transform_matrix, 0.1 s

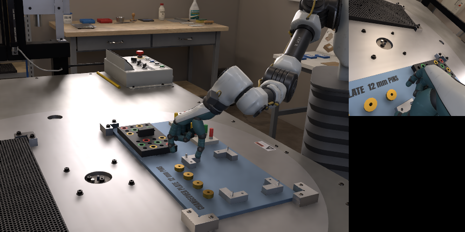R 589 -451 61, 13 -2 -99, -10 -100 0, 37, tips 15 11 124, 15 82 125, 6 44 74, -10 41 66, -22 39 59. Base. Camera 1616 -157 533, -90 -29 -33, -32 95 4
matrix: 0.986 -0.099 0.131 0.589 -0.098 -0.995 -0.016 -0.451 0.132 0.003 -0.991 0.061; gripper: 0.037; thumb: 0.015 0.011 0.124; index: 0.015 0.082 0.125; middle: 0.006 0.044 0.074; ring: -0.010 0.041 0.066; little: -0.022 0.039 0.059
base: 0.000 0.000 0.000

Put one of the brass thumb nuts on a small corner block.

matrix: 0.990 0.127 0.065 0.601 0.127 -0.992 0.009 -0.456 0.065 -0.001 -0.998 0.060; ring: -0.010 0.040 0.066; little: -0.021 0.039 0.059
